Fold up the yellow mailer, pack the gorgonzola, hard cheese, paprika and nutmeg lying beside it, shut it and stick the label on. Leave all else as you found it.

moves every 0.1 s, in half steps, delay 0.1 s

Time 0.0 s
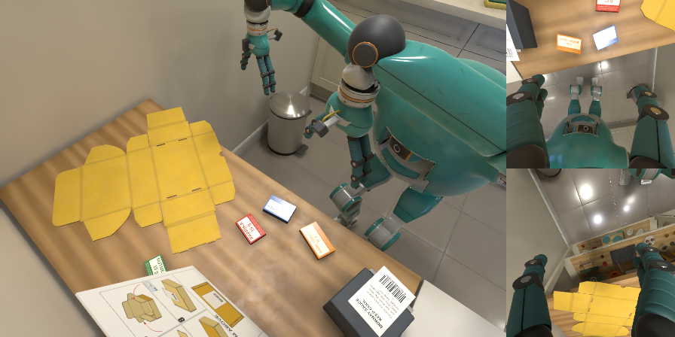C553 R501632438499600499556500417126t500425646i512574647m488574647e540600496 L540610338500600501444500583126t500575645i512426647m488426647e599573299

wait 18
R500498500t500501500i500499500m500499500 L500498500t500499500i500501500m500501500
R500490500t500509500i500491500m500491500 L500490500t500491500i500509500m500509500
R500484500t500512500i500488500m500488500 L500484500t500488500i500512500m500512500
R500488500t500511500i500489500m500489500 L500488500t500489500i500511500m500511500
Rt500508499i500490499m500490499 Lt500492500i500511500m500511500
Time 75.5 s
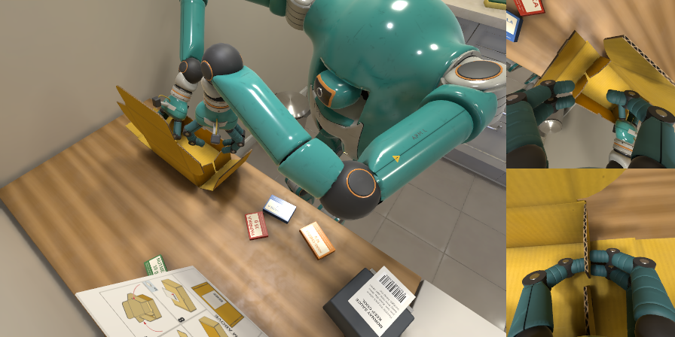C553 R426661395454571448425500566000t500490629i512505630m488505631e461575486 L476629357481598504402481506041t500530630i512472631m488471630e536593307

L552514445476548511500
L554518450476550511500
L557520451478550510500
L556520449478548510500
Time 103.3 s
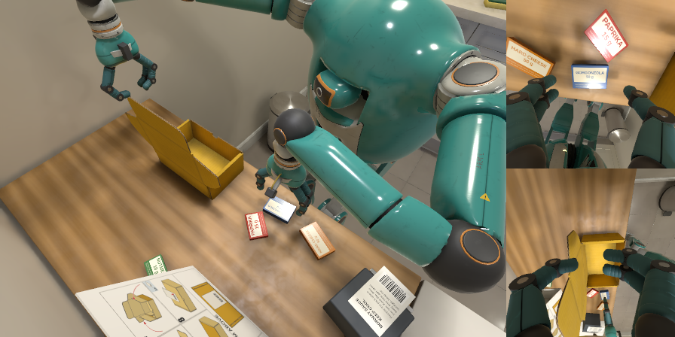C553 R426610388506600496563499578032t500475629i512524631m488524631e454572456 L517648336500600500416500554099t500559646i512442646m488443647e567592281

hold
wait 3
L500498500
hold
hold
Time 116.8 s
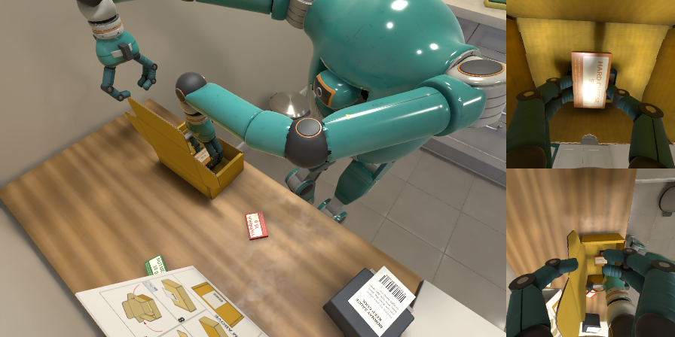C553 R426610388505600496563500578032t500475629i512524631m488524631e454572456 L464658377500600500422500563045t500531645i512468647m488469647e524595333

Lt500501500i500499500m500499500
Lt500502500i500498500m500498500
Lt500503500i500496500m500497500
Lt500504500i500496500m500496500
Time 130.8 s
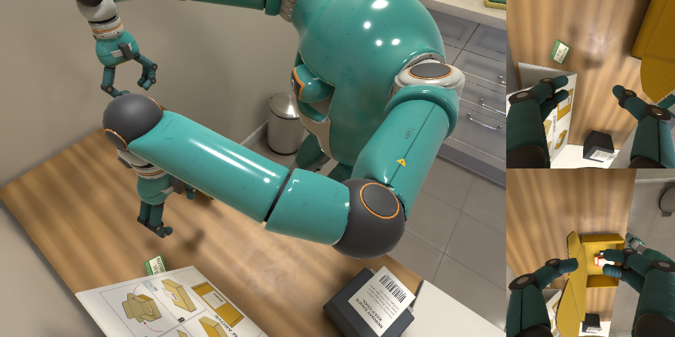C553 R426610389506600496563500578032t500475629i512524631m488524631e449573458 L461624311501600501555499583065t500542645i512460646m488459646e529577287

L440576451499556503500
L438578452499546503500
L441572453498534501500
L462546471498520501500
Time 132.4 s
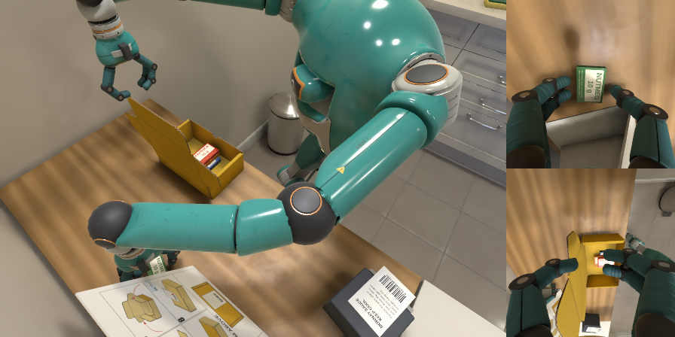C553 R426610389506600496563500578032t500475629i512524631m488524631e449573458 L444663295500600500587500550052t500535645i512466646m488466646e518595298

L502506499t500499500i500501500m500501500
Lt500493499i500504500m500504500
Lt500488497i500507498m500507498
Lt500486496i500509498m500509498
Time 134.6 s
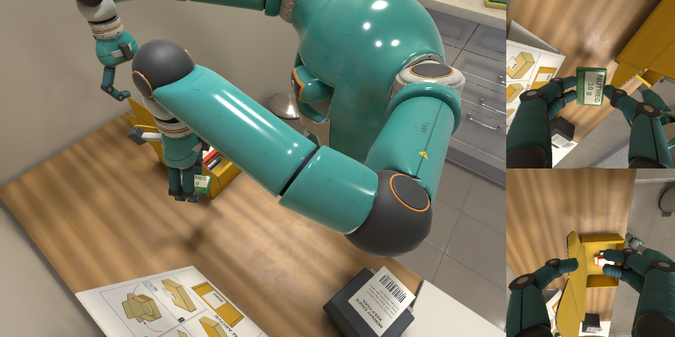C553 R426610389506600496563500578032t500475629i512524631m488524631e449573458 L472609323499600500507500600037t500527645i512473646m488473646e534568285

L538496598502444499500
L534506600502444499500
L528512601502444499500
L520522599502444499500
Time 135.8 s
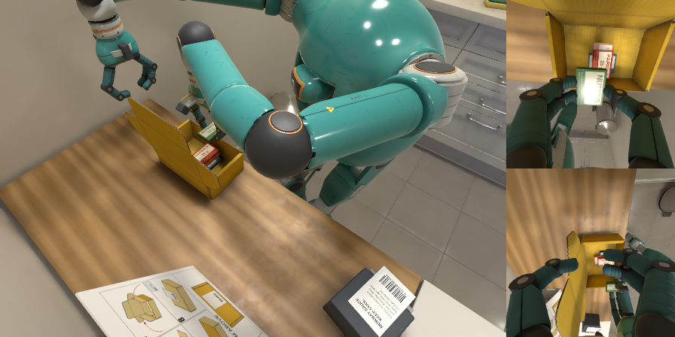C553 R426610389506600496563500578032t500475629i512524631m488524631e449573458 L469633377500600499422501562037t500527645i512473646m488473646e506574313

L476572495e496536505
L490552494e501528497
L495534496e502518496
L501528497e501516497
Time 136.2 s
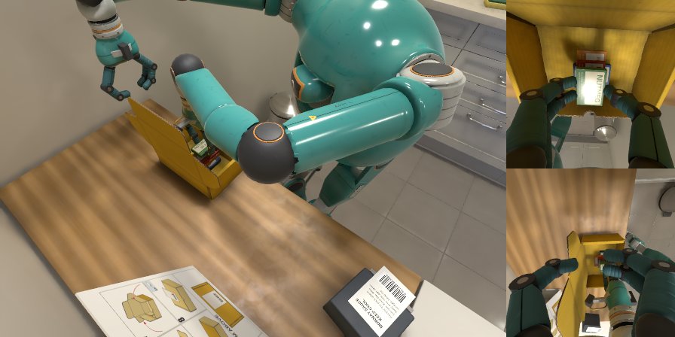C553 R426610389506600496563500578032t500475629i512524631m488524631e449573458 L464649377500600499422500562037t500527645i512473646m488473646e504583316

L499514498e502506499
L500506500
hold
hold
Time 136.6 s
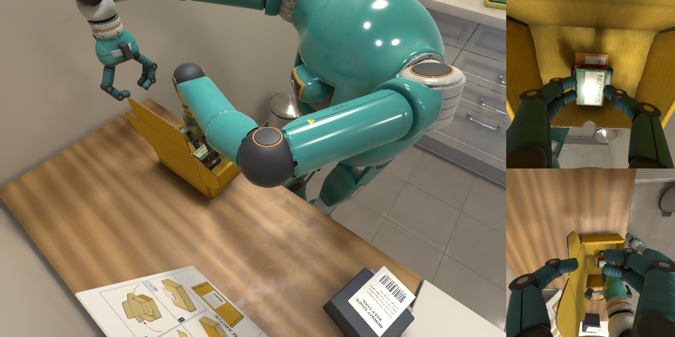C553 R426610389506600496563500578032t500475629i512524631m488524631e449573458 L463653377500600499422500562037t500527645i512473646m488473646e505585316

Lt500492498i500507498m500507498
Lt500497500i500503500m500502500
Lt500501500i500499500m500499500
Lt500502500i500498500m500498500
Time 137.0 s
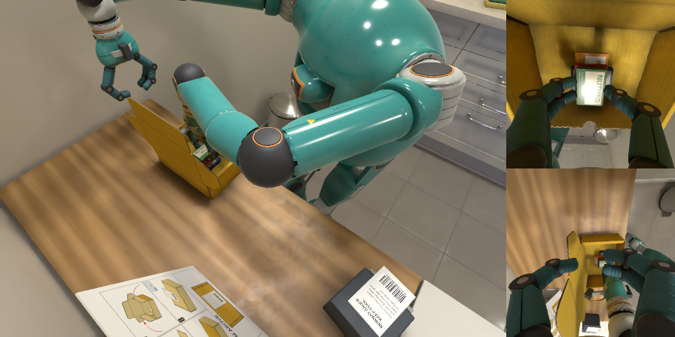C553 R426610389506600496563500578032t500475629i512524631m488524631e449573458 L464653377500600499422500562038t500528645i512473646m488473646e505585316

Lt500503500i500496500m500497500
Lt500504500i500496500m500496500
Lt500508500i500493500m500493500
Li500494500
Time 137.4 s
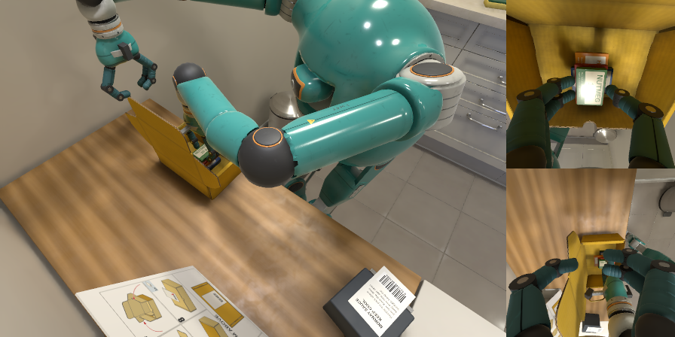C553 R426610389506600496563500578032t500475629i512524631m488524631e449573458 L464653377500600499422500562046t500532645i512469646m488469646e505585316

Lm500495500
hold
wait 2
L500498500
L500490500
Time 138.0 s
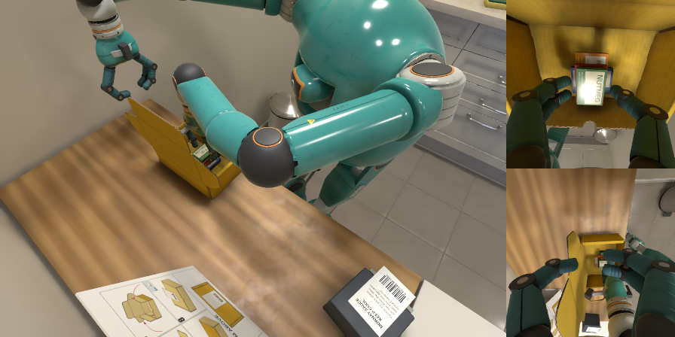C553 R426610389506600496563500578032t500475629i512524631m488524631e449573458 L464653377500600499422500562057t500538645i512464646m488464646e505585316

L500476500
L505442501i500499500
L517414502
L542412501
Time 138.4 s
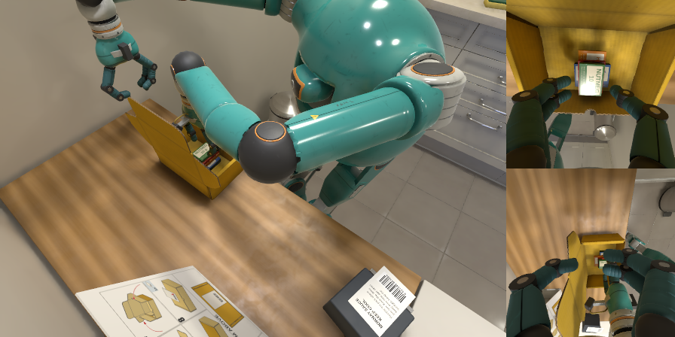C553 R426610389506600496563500578032t500475629i512524631m488524631e449573458 L464643377500600500422500562057t500538645i512464646m488463646e505581316

L559426498
L541458499
L514488501
L500500500
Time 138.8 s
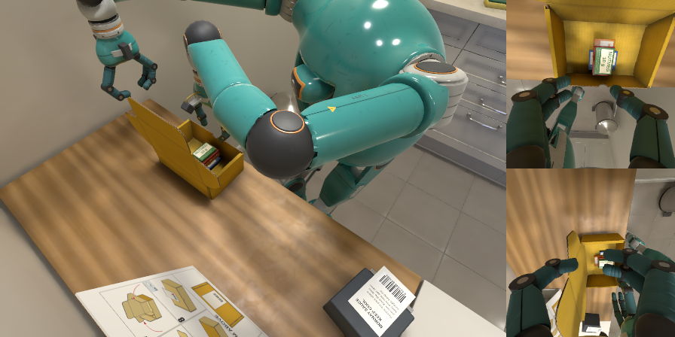C553 R426610389506600496563500578032t500475629i512524631m488524631e449573458 L474630377499600500422500562057t500538645i512463646m488463646e508572312

hold
hold
hold
R499500503 L498500501 B500500501
R493500508500502500500 L494500506500502500500 B499501504
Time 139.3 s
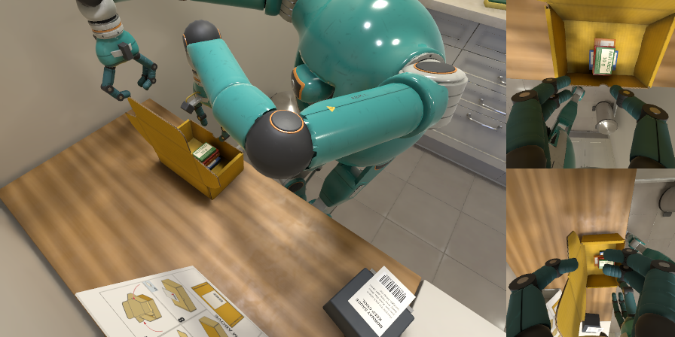C553 R426610389506600496563500578032t500475629i512524631m488524631e449573458 L473630377500600500422500562057t500538645i512463646m488463646e508572312

R489500518500504500500 L489500513500504500500 B497502507
R486500524500504500500 L485500518500504500500 B495503511
R484500532500506500500 L481500523500506500500 B494504514
R480500537500508500500 L477500525500508500500 B493504517
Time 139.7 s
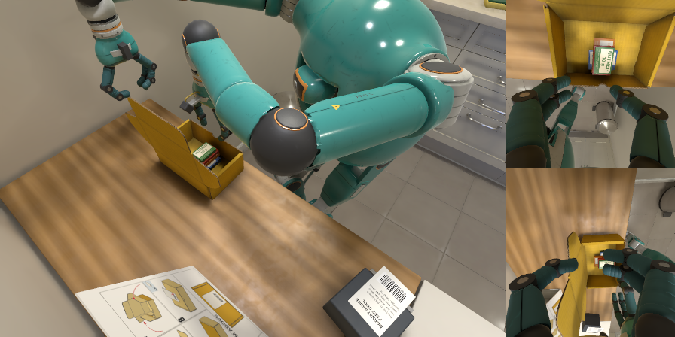C553 R426610389506600496563500578032t500475629i512524631m488524631e450573458 L473630377500600500422500562057t500538645i512463646m488463646e509572313

R477500541500508500500 L474502527500508500500 B492504519
R475500544500508500500 L471500530500508500500 B492505520
R474498547500508500500 L471500533501508502500 B492505521
R475500544500508500500 L471500533501508502500 B492505521
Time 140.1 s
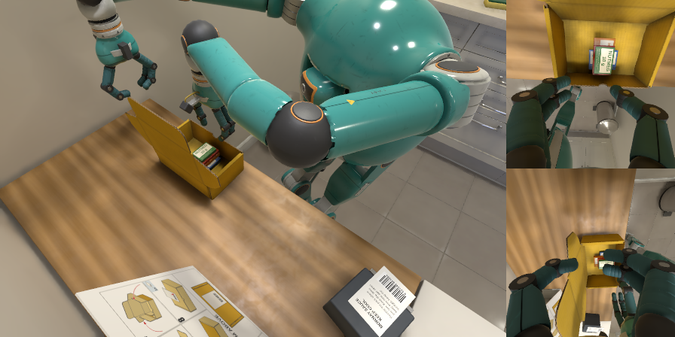C553 R426610389506600496563500578032t500475629i512524631m488524631e451573458 L473630377500600500422501563057t500538645i512463646m488463646e515573317

R476500542500508500500 L471500530500508500500 B492505520
R476500542500508500500 L473500529500508500500 B492505519
R478500538500508500500 L478500526500506500500 B493504517
R483500531500506500500 L481500523501506502500 B494504515
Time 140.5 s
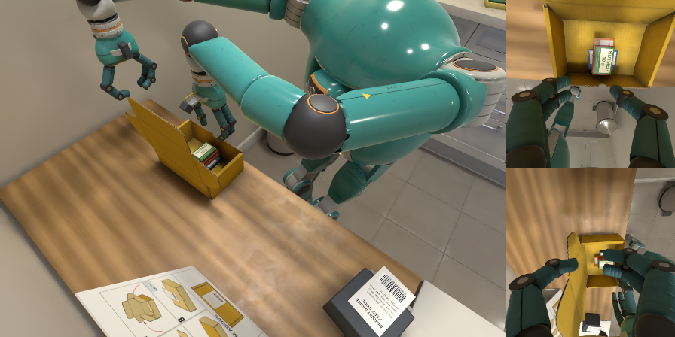C553 R426610389506600496563500578032t500475629i512524631m488524631e453573457 L473631377500600500422500563057t500538645i512463646m488463646e521573321

R486500524500504500500 L482500517 B495503512
R490502515 L487500510500504500500 B497502508
R493500508 L494500506 B499501504
hold
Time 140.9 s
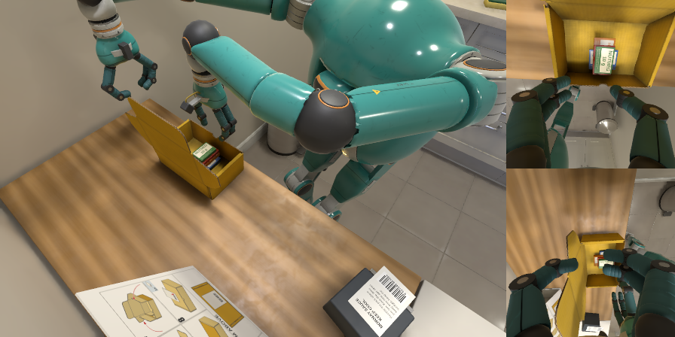C553 R426610389506600495563500578032t500475629i512524631m488524631e454573456 L473630377500600500422500563057t500538645i512463646m488463646e525573324

hold
hold
hold
R482506476506500494500e500490456 L523494475t500492500i500508500m500508500
R461512453513502490500e504480406 L544490452t500488500i500512500m500512500
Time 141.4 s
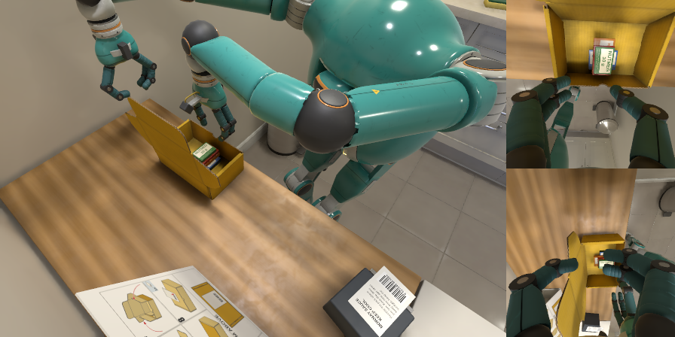C553 R426610389506600496562500578032t500475629i512524631m488524631e454573456 L473630377500600500422500563057t500538645i512463646m488463646e525573324

R458512443514502492500e511478390 L551490441501504502500t500488500i500512500m500512500
R475506464510500497500e512486424 L547488450500524504500t500498500i500501500m500501500
Re506496474 L542488460502544508500t500494498i500504499m500504499
L534486462503552510500t500499500i500501500m500501500
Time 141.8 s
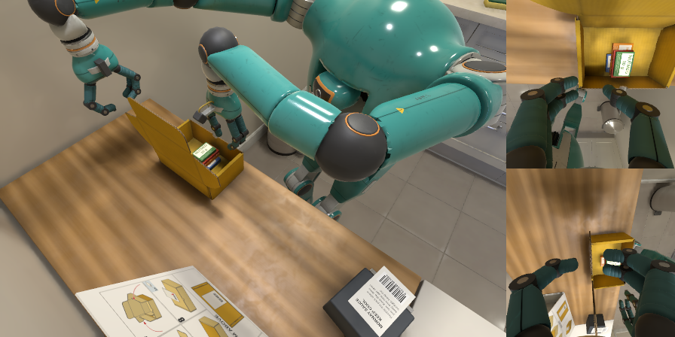C553 R419613379512599504563489577032t500475629i512524631m488524631e455569436 L483628366498600500427498569035t500527645i512474646m488474646e532572310

L531486457502552511500t500494499i500505500m500505500
L526482453502552511500t500491498i500507499m500507499
L522478453503552510500t500500501i500500501m500500501
L516476456503552510500t500497500i500503500m500503500
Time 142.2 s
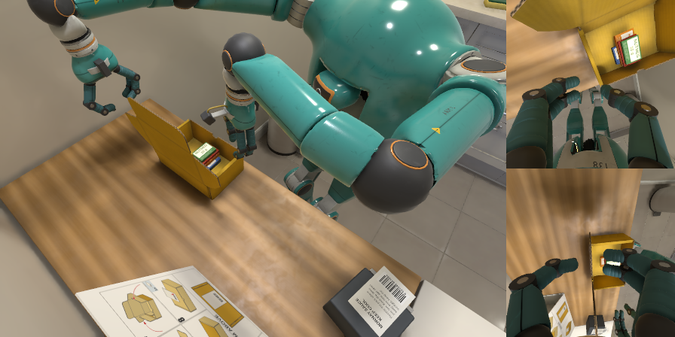C553 R418613380512599504563489577032t500475629i512524631m488524631e455569437 L490625357490599504460492591027t500521644i512477646m488478646e542572297

L512472456503552512500t500505502i500498501m500498501
L508472454503552512500t500503501
L505472453502552511500
L495472455502552511500
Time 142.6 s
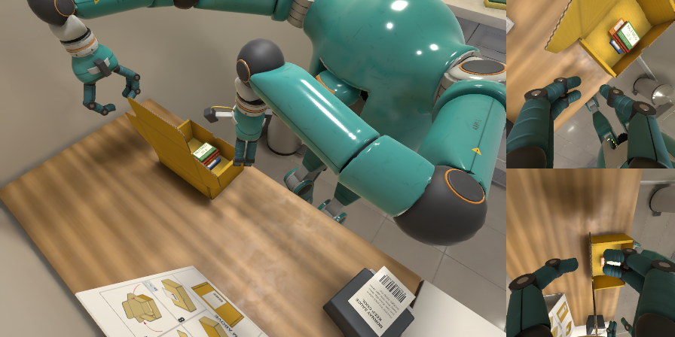C553 R418613380512599504563489577032t500475629i512524631m488524631e455569437 L493619347484598512499488599028t500523645i512478647m488478646e553573288

R500500500 L482474457503554510500
L469480462503554510500
L457484469503552512500
L445486472502544511500
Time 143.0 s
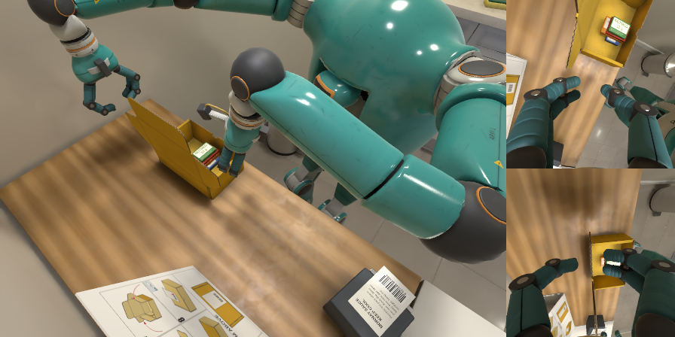C553 R418613380512599504563489577032t500475629i512524631m488524631e455569437 L489613338483596521539487591029t500524646i512477647m488477647e558574285

L438488473500534507500
L458494483500520504500
hold
hold
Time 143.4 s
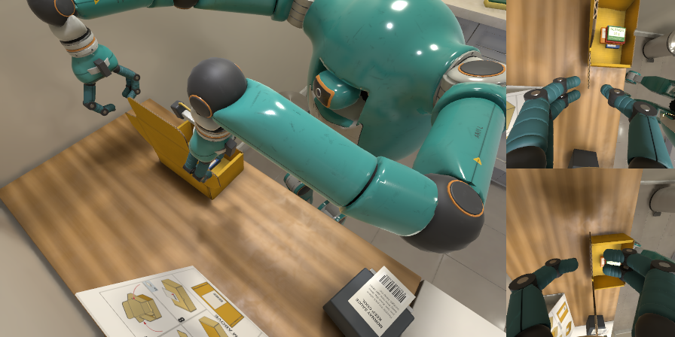C553 R418613380512599504563489577032t500475629i512524631m488524631e455569437 L478611333484595527562489578029t500524646i512477647m488477647e552576288

hold
hold
L500500500
hold
R500498500
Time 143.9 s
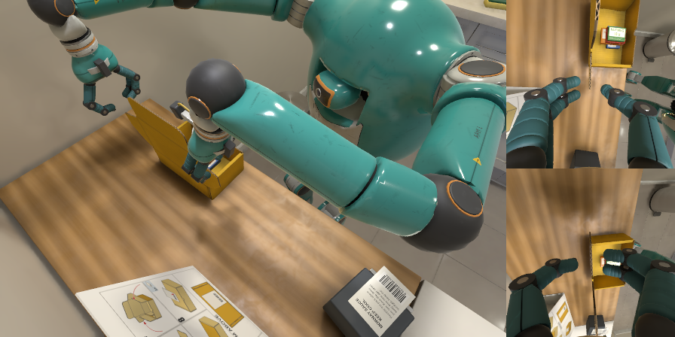C553 R418613380512599504563489577032t500475629i512524631m488524631e455569437 L478611333484595526562489578029t500524646i512477647m488477647e552576288

hold
hold
hold
R506520503t500501500i500499500m500499500 L500518504
R515540505499500498500t500505500i500496500m500496500 L501536509t500496500i500504500m500504500
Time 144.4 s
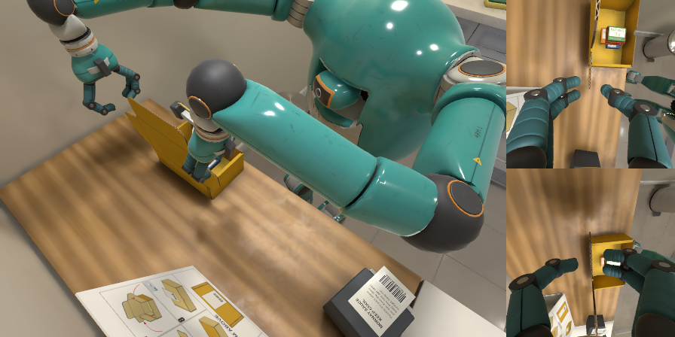C553 R418612380512599504563489577032t500475629i512524631m488524631e455569436 L478611333484595526562489578029t500524646i512477647m488477647e552576288

R512548505i500495500m500495500 L497544511t500495500i500505500m500505500
R506542503t500504500i500495500m500495500 L494542510t500495500i500505500m500505500
R505540501t500503500i500495500m500495500 L494538510t500497499i500502499m500502499
R504534502i500496500 L494532510t500490496i500508497m500508497
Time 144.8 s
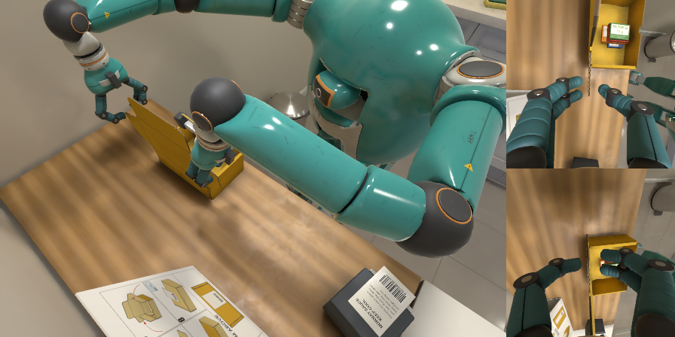C553 R421622381512599504563489577023t500479629i512520631m488519631e454573441 L477619335484595526562489578021t500519646i512481647m488481647e552580288

R503524501t500502500 L495522507t500497499i500503499m500503499
R501514502t500500499i500498499m500498499 L498514504t500492497i500506498m500506498
R500506500t500503498i500496498m500496498 Lt500489495i500509497m500509497
Rt500500499i500499500m500499500 Lt500502501i500498501m500498501
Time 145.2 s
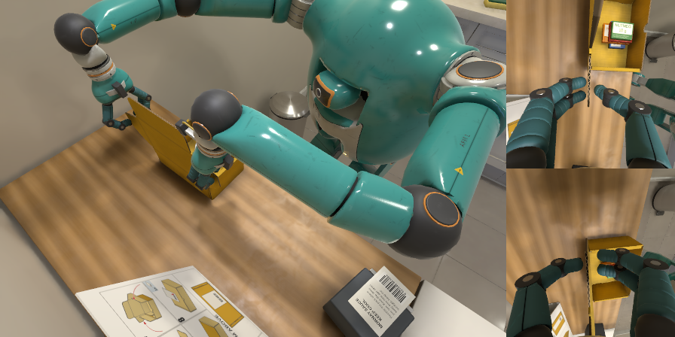C553 R421627381513599504563489577018t500482629i512516631m488516631e454576442 L476625336484595526562489578010t500513643i512486645m488486645e551583289

Rt500503499i500497499m500497499 Lt500500501i500501501m500500501
Rt500504501i500496501m500496501 Lt500491497i500507498m500507498
Lt500478488i500518492m500518492
Rt500504502i500496501m500496501 Lt500507503i500496502m500498502
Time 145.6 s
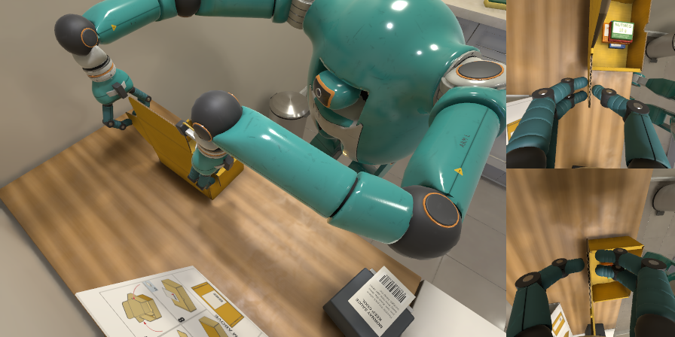C553 R421627381512599504563489577012t500484628i512513630m488513630e454576442 L476625336484595526562489578002t500508642i512489645m488489645e551583289

Rt500504501i500495500m500495500 L500500500t500499500i500502500m500502500
Rt500504500i500495500m500495500 Lt500489495i500510496m500510496
Rt500504500i500495500m500495500 Lt500478487i500518491m500517491
Rt500504497i500497498m500497498 Lt500480488
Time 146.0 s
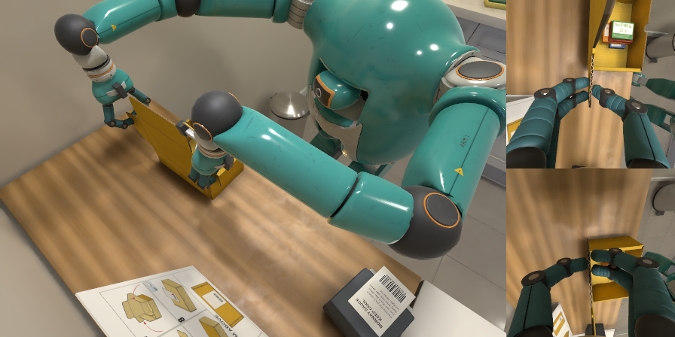C553 R421627381512599504563489577002t500489630i512508631m488507631e454576442 L476625336484595526562489578000t500507642i512491645m488491645e551583289

Rt500510492i500493494m500493494 Lt500480488i500517492m500517492
Rt500515488i500488491m500488491
Ri500489492m500489492
Rt500515490i500487493m500487493 Li500517492
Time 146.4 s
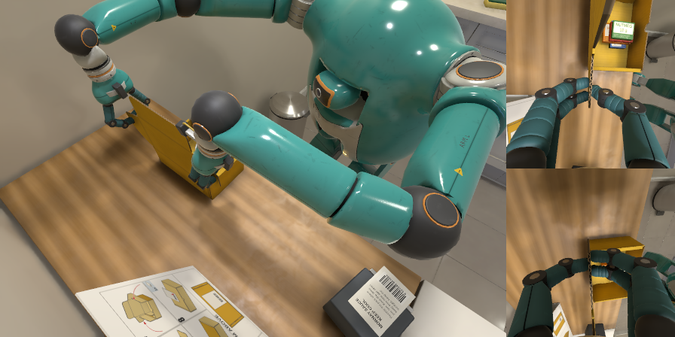C553 R421627381512599504563489577000t500491629i512506630m488506630e454576442 L476625336483595526562489578000t500506642i512492644m488492644e551583289

hold
Rm500487492
Rt500515489
hold
hold
hold
R502498499
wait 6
R510498501499530505500 L507498505496470500500
R520498502498560508500 L516498507493440500500
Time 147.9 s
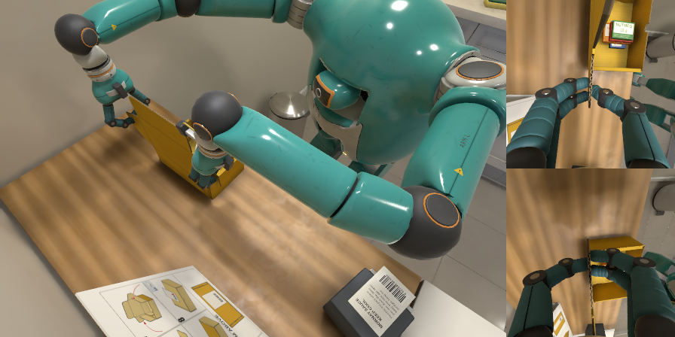C553 R422627381512599503565490575000t500491629i512505630m488505630e454576442 L477625336483595525560490580000t500506642i512492644m488492644e551583288

R528498500498570508500 L516498512491430501500e507472496
R529500497498572508500 L511498512491428501500
R530500492497572506500 L507498512494428501500
R531500489497570506500 L504500511494430501500m500519490
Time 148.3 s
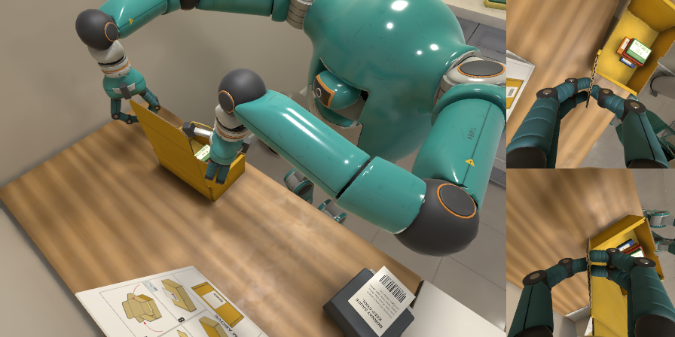C553 R428627380505600496597496525000t500491629i512505630m488505630e453575452 L480625338473596504504497600000t500506642i512493644m488491645e552577288

R530500485497570506500 L500500512495430503500
R531502482496572505500 L495502512495428503500
R532502479493572504500e501490506 L493504511494428506500
R531504478491570505500 L492504509494430506500
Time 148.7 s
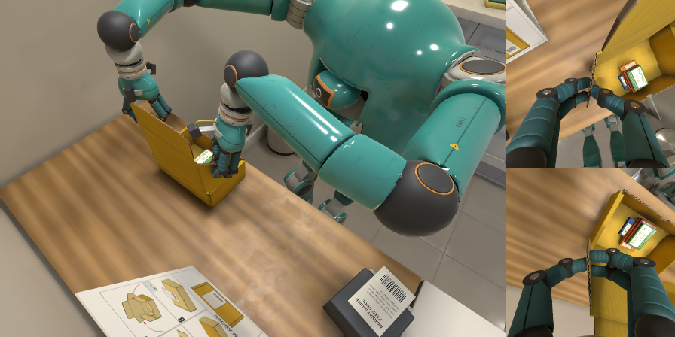C553 R434627377498600492596500472000t500491629i512505630m488505630e454574454 L480625340473595485453500588000t500506642i512493644m488491645e545574294

R527504475491564505500 L490504506495436507500
R525504474490558506500 L490506503494440510500
R525508479482548508500 L495510503488452516500
R523514487476536514500 L503516505481464523500
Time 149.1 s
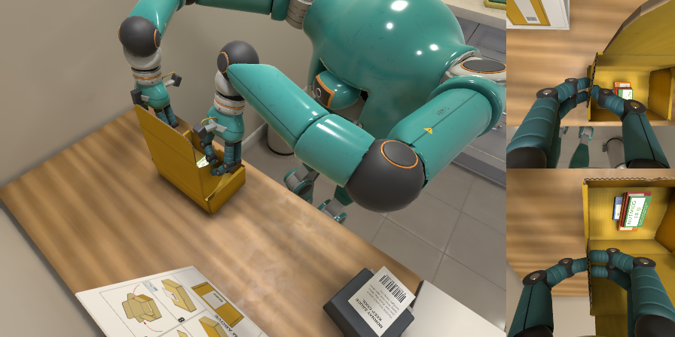C553 R440628371488598486575499434000t500491629i512505630m488505630e454573454 L478626341476592469420499560000t500506642i512493644m488491645e538574301

R520518495470522520500 L511522507475480526500e483480523
R519522501467510523500 L517526506471492526500e484472525
R516526507468500525500 L519528510468500525500e480468534
R512528514471494526500 L519532517467506523500e472466551
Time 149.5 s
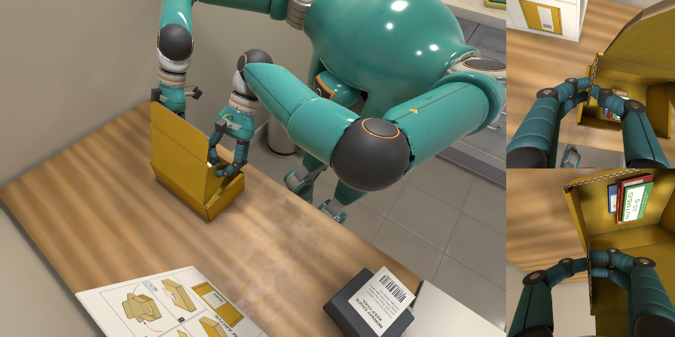C553 R443632371472591468568495427000t500491629i512505630m488505630e454575462 L481630342465579450415495553000t500506642i512493644m488491645e536570306

R510528517482488522500 L518532515465510520500e469466562
R507524517495486515500 L518530511468512516500e471470565
R503514510500490507500 L509518504480510509500e483480542
hold
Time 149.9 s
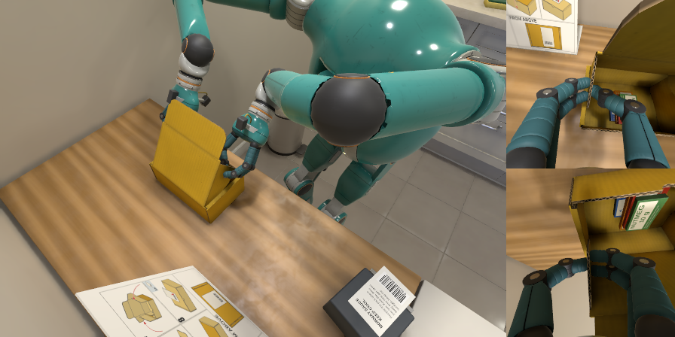C553 R445637374463582456575498433000t500491629i512505631m488505630e456578472 L484635345450559437420497560000t500506642i512493644m488491644e529563318

R499502498
hold
Lt500485492i500512495m500514494
Lt500495497i500504498m500505498
Lt500501500i500499500m500499500
Lt500502500i500498500m500498500
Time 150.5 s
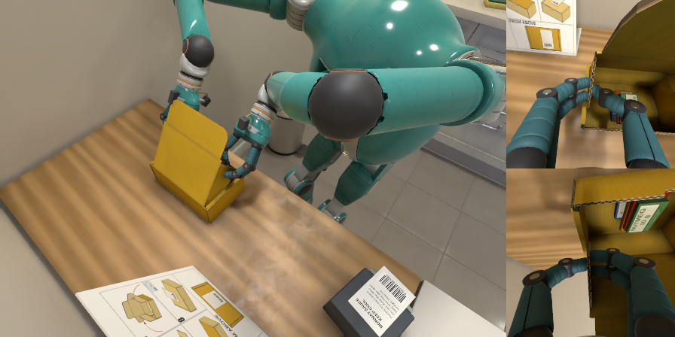C553 R445637374463582456575498434000t500491629i512505631m488505630e456579473 L484635345449558437421498561000t500507642i512492645m488491645e529562320

Ri500487490 Lt500503500i500497500m500497500
Lt500504500i500496500m500496500
Lt500513502i500489501m500490501
Li500489501m500490501
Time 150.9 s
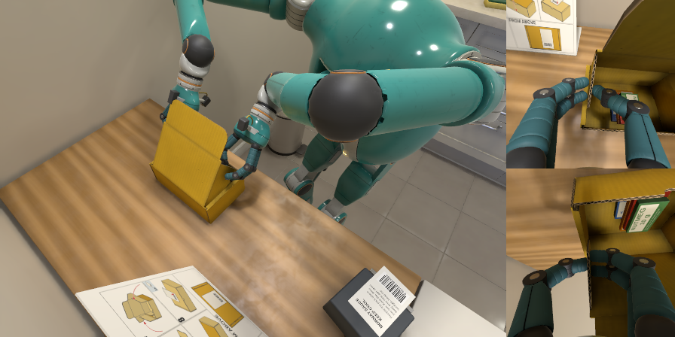C553 R445637374463582456575498434000t500491629i512505630m488505630e456579473 L484636344450559437421498561006t500511642i512489645m488487645e529563320

Lt500510502i500491501m500492501
Li500495501m500496501
Lm500498501
L503498501
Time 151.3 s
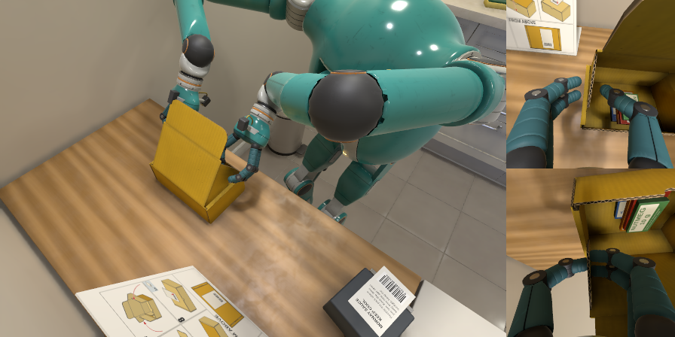C553 R445637374463582456575498434000t500491629i512505630m488505630e456579473 L484636344450559437421498561027t500523645i512478646m488478646e529563320

L505496504i500499500
L508492509t500501501e498488513
L513484518t500502501i500498500m500499500e498470524
L527464535e501438546
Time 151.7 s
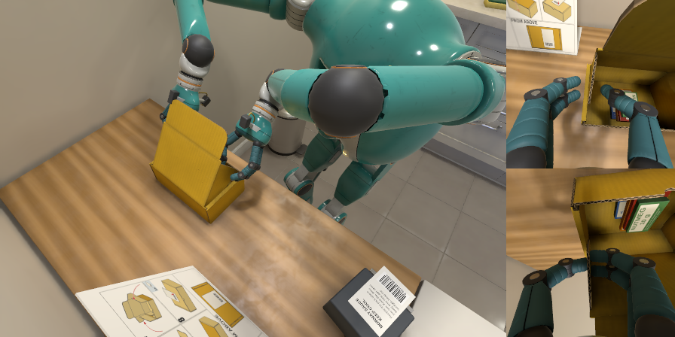C553 R445637374463582456575498434000t500491629i512505630m488505630e456578473 L486634346450559437421498561029t500524645i512477646m488477647e529561321

L539446552499502498500t500501500e506416566
Re499500498 L536450546490512490500e509428560
L526462533479524480500
R500504500 L519466526474532475500
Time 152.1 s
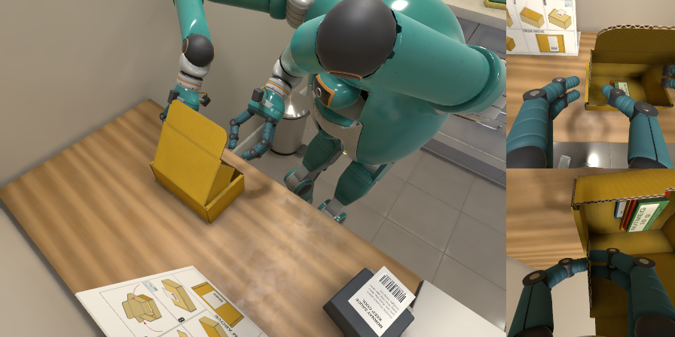C553 R445637374463582456575498434000t500491629i512505630m488505630e456578473 L493624356448558437425505566032t500525646i512476647m488476647e530547333

L516466523472536475500
L515468522471538473500
L513466523471536473500
L507464521473536474500
